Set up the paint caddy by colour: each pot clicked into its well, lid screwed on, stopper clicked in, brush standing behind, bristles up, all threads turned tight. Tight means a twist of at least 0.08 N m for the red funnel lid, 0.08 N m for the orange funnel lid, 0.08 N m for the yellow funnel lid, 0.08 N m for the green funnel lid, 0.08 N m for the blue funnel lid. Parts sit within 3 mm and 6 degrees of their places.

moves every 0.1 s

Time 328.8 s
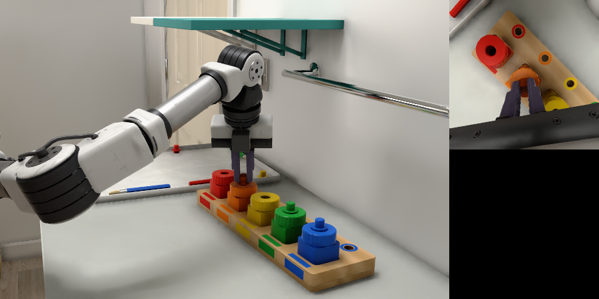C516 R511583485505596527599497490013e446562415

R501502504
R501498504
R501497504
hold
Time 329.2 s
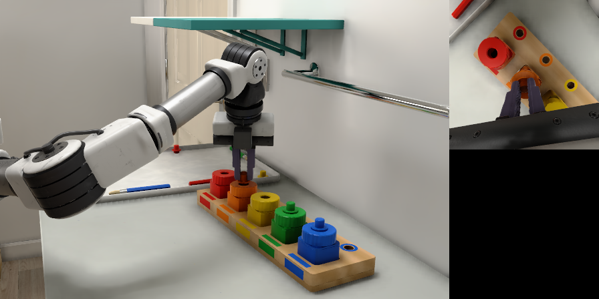C516 R511582487503597526600499491013e446560416

hold
hold
hold
R500498500
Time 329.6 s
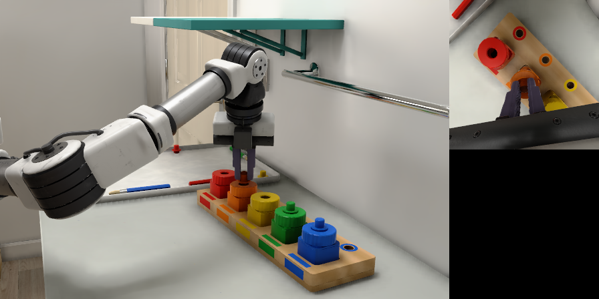C516 R511582486503596526600499491013e446561416

R500496500
R500494500
R500493500
R500494500
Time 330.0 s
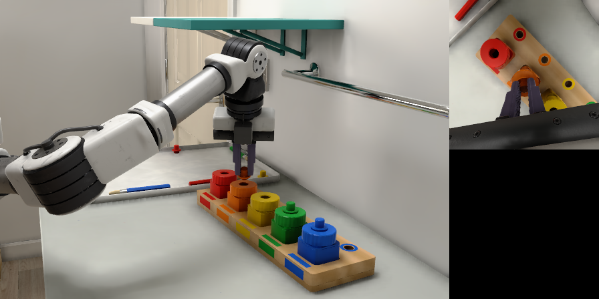C516 R511579486503596526600499491013e446559417

R500496500
hold
hold
hold
R499503501
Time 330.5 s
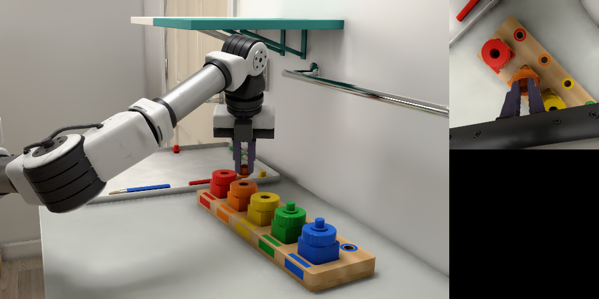C516 R511578486503596526600499491013e447559417

R499506501501500501500
R500510501
R500513500
R500515501
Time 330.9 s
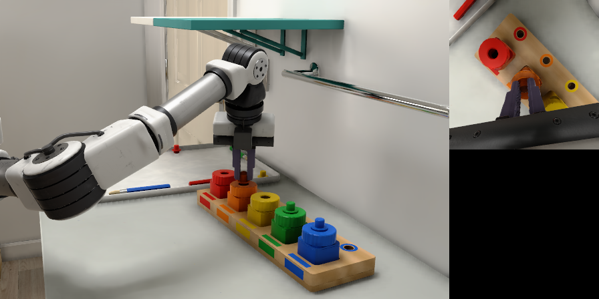C516 R511582487503596527600500491013e447561416

R500516501
R500522502
R500528502
R500531503
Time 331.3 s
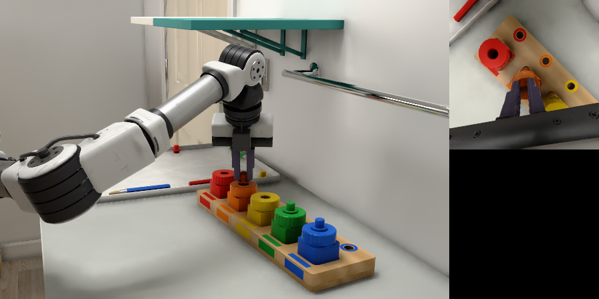C516 R511582487505595530600498490013e446562415

R503503501500500500500
hold
hold
hold
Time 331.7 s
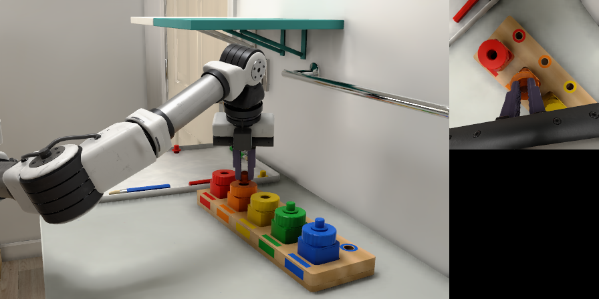C516 R511582487505595529600498490013e446562415

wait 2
R500502500
R500501500
hold
R500500500
R500499500499500501500
R500496500
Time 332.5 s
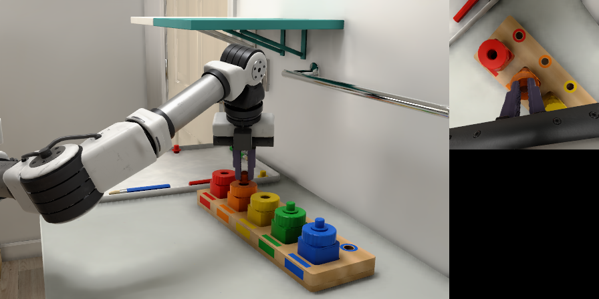C516 R511582487504596529600499491013e446562415

R499494499499500502500
R499494499
R500496500499500501500
hold
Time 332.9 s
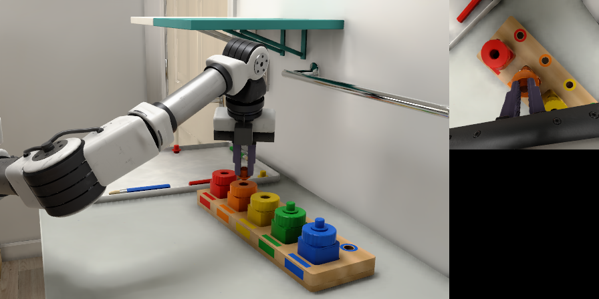C516 R511579486502596528600501491013e447560417

R500500500
hold
hold
R499501500
R499502500
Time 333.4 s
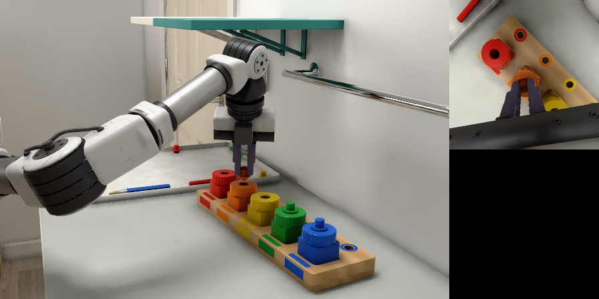C516 R511580486502596527600501491013e447559417

R500504499
R500506499
R500509500500500499500
R500511501
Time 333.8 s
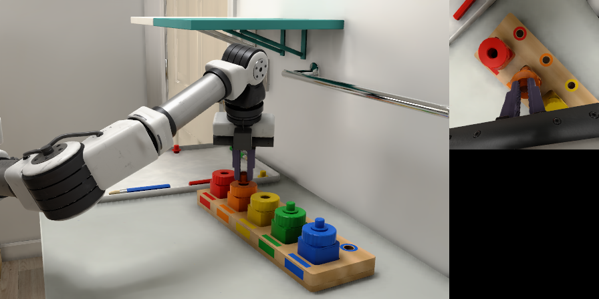C516 R511582486503596528600500491013e446561416

R500513501
R500518501
R500524502
R500529503498499502500
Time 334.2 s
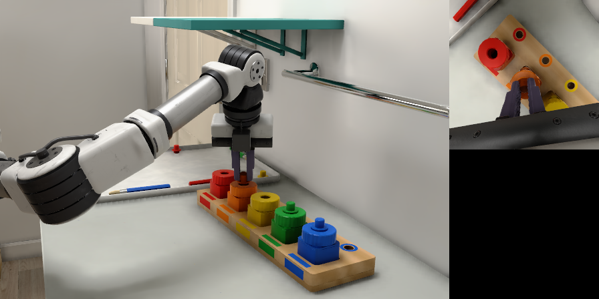C516 R511582486505595530599498490013e446562415

R500532503
R503503501500500500500
hold
hold
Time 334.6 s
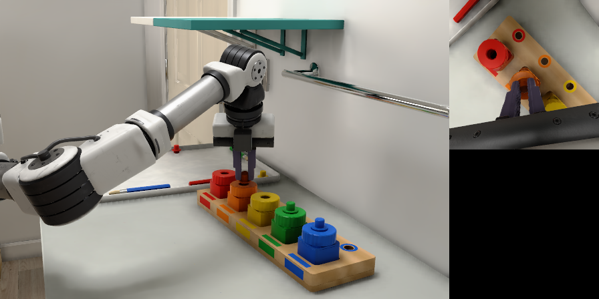C516 R511582486505595530599498490013e445562415

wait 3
R500502500
hold
R500501500
R500499500499500502500
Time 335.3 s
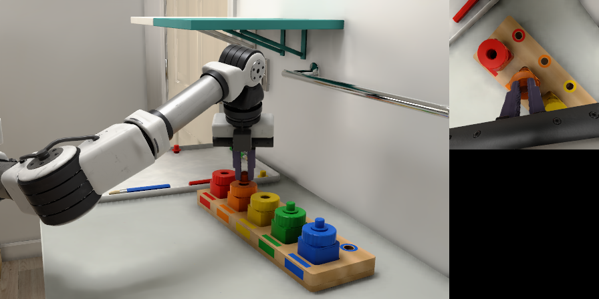C516 R511582486505595530599498490013e445562415

R500496501498500502500
R499494501498500502500
R499494500498500502500
hold
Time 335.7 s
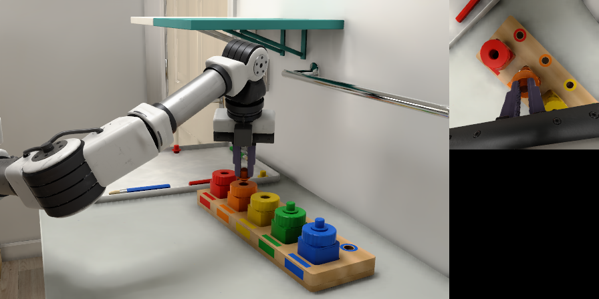C516 R511580486502596528600501490013e447560417

R500499500
hold
hold
R500501500
R500502500
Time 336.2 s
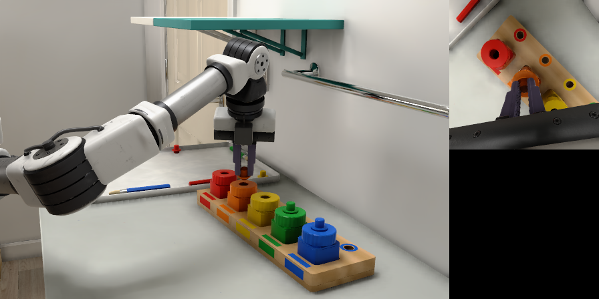C516 R511580486502596527600501490013e447559417

R500504500500500499500
R499505500
R499508500
R500511500
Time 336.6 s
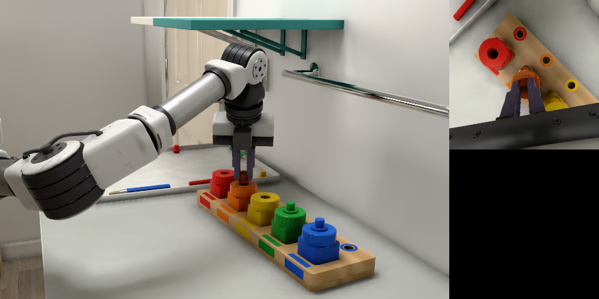C516 R511582487503596527600500490013e446561416

R500513501
R500518501
R500524502
R501529502
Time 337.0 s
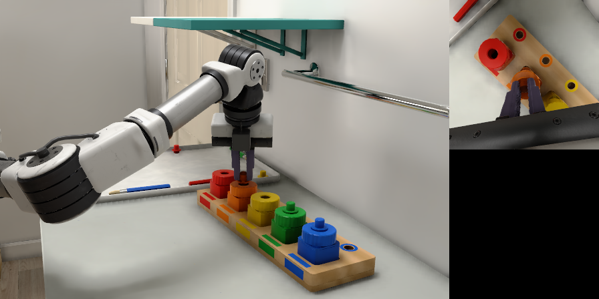C516 R511582486505595530599498490013e446562415

R501532503
R503503501500500501500
hold
hold
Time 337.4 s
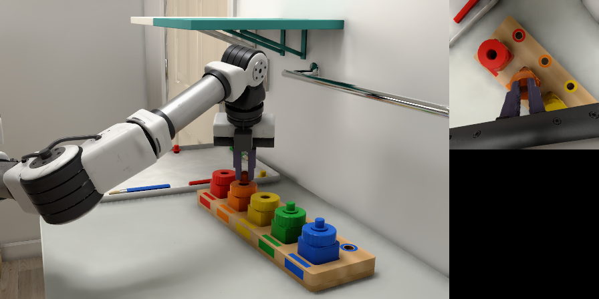C516 R511582486504595530599499490013e446562415

hold
hold
hold
R500502500500500500500
R500501500
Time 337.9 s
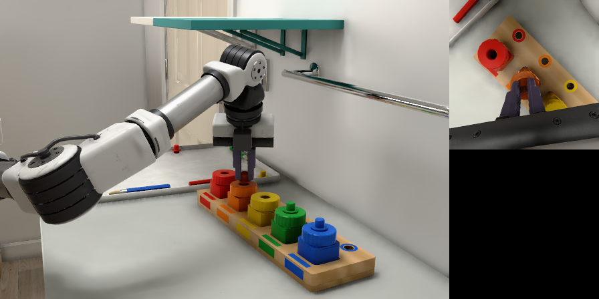C516 R511582486505595530599498490013e446562415

hold
R500500500
R500498500499500501500
R500496500498499501500
R499494500498499501500
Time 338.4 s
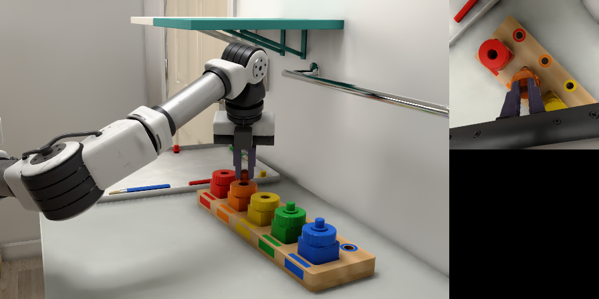C516 R511581487503596528600499491013e446561416

R499495500
R500496500499500500500
hold
hold
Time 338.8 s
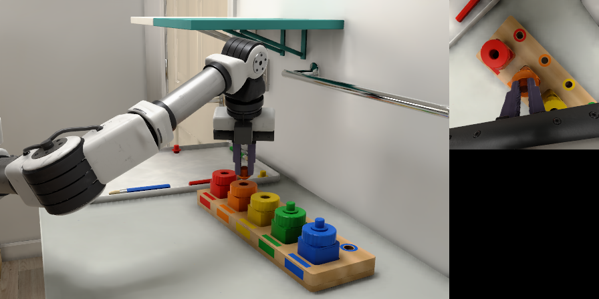C516 R511579486503596527600499491013e446559417

hold
R499503500
R499506500500500501500
R500509500
R500512500
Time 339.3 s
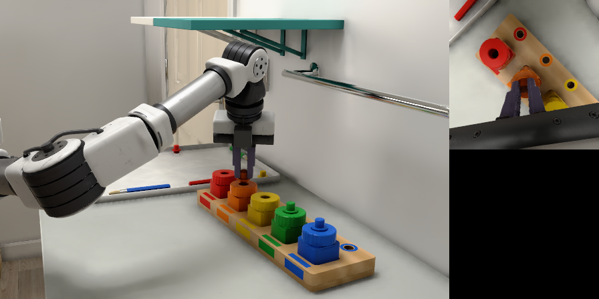C516 R511582487502596527600500491013e446560416

R500513501
R500517501
R500523502
R500528502
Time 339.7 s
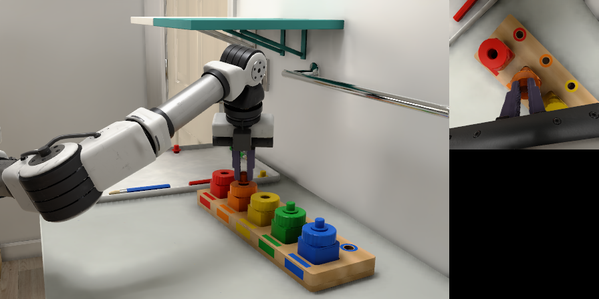C516 R511582487504596529600499490013e446562415

R500531503
R503503501500500500500
hold
hold
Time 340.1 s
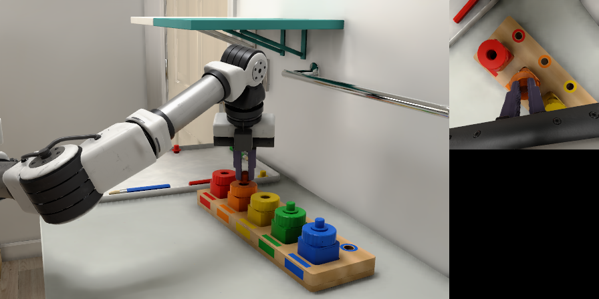C516 R511582487504595530599499490013e446562415

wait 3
R500503501
R500502500
R500501500
R500500500
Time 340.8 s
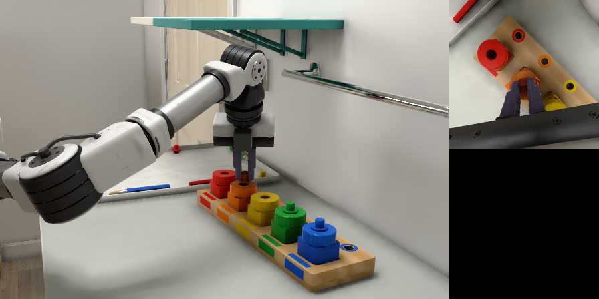C516 R511582487504595530599498490013e446562415

R500499500
R500497500499500501500
R500495500
R499494500498499502500
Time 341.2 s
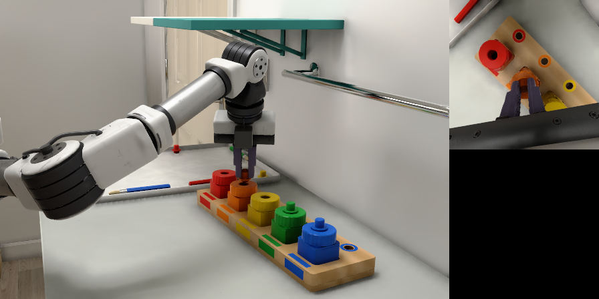C516 R511581487503596529600499490013e446561416

R499495499
R499497500
R500499500
hold
R500500500
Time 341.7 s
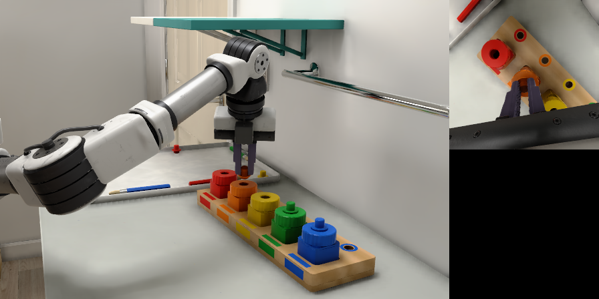C516 R511579486502596528600501491013e447559417

hold
R500500500499500500500
R500502499495500500500
R500503498491500501500e500481506
R499504498487500501500e500470511
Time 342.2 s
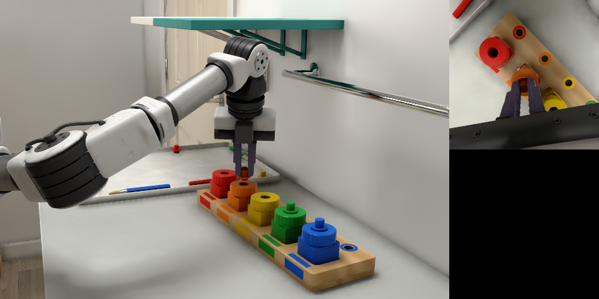C516 R511580486501598521600500491013e447556418

R499504497484500501500e502473514
R499503498485500501500e505482515
R500500499489500501500
hold
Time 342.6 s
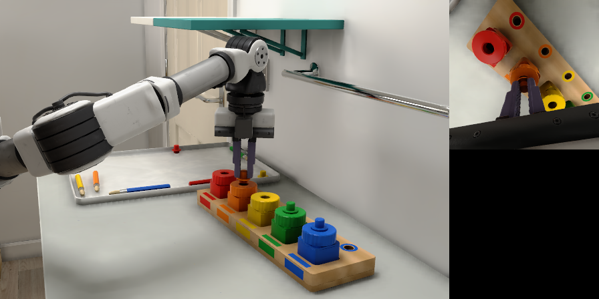C516 R511581486500600501600500491013e448547424

R500500499
hold
hold
hold
R500501501
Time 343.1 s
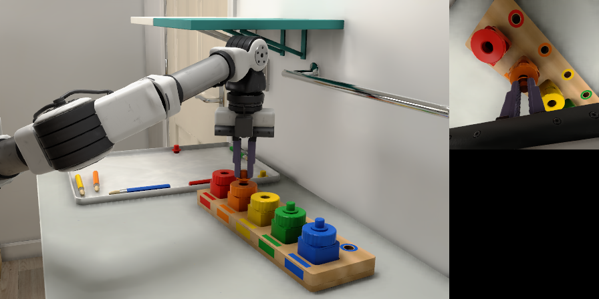C516 R511581485500600500600500491013e448547424

hold
R500502501
R500505501
R500508500
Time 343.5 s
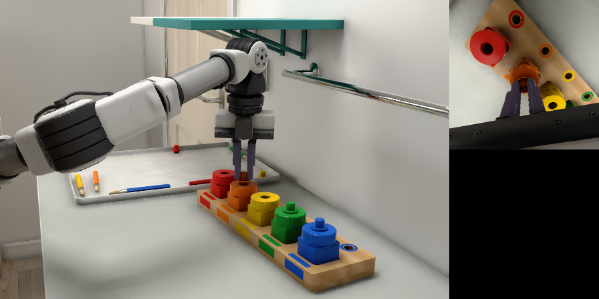C516 R511582486500600500600500491013e449547424

R500511500
R500513500
R500515500
R500520500
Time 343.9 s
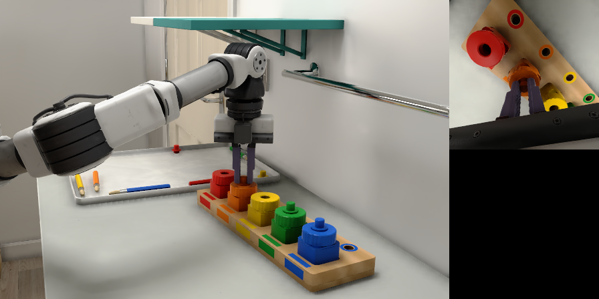C516 R511584486502600500600498491013e449548423

R500522499
R500524499
R500525499
R502503500500500500500
hold
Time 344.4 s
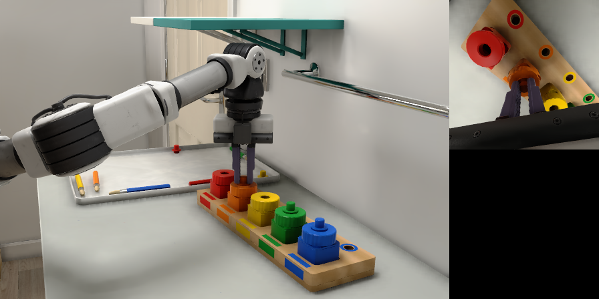C516 R511584486502600501600498491013e448548423

R502503500500500500500
hold
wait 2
R501501500
R500501500
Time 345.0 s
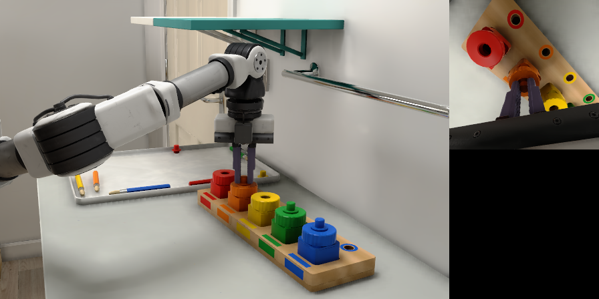C516 R511584486501600501600499491013e449548423

R500500500
hold
R500500499
R500499499
R500498499
R500497499
hold
hold
R500499499
R500500499500500500515
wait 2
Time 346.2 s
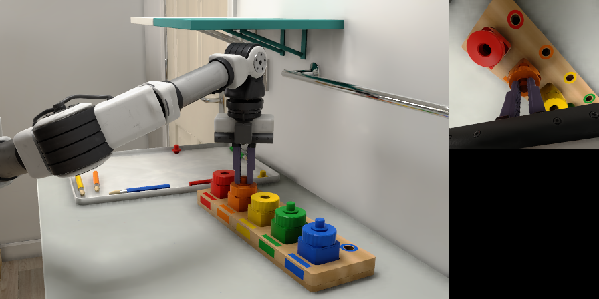C516 R511584486501600501600499491013e448548423

hold
hold
hold
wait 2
R500497503
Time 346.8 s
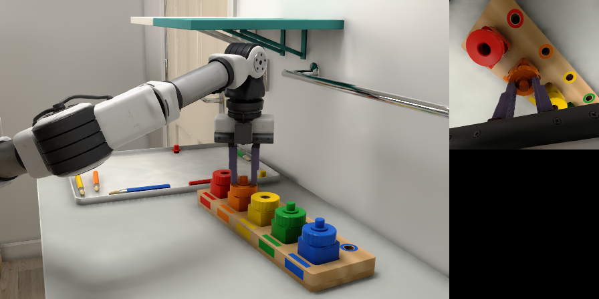C516 R511584486501600501600499491028e448548423

R500493507500499500500
R499491520500497500500
R497493533500495500503
R494499546500492500500
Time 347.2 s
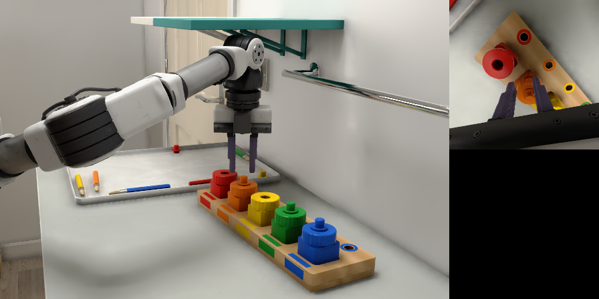C516 R510581496501600501600499496028e451546428

R490505553499489500504
R488508557499487500500
R489510557500487500500
R495513556500487500500
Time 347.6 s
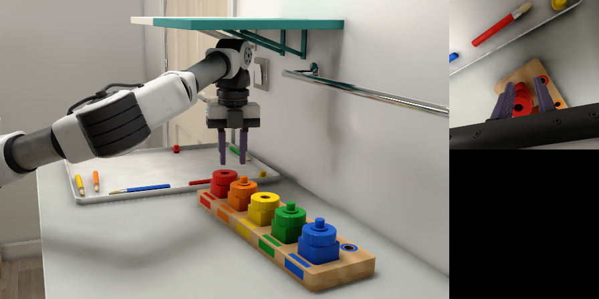C516 R505584520501600500599499515032e459546442

R502515555500487500500
R514516552501487500500
R526516546501487500500
R535515537500488500500
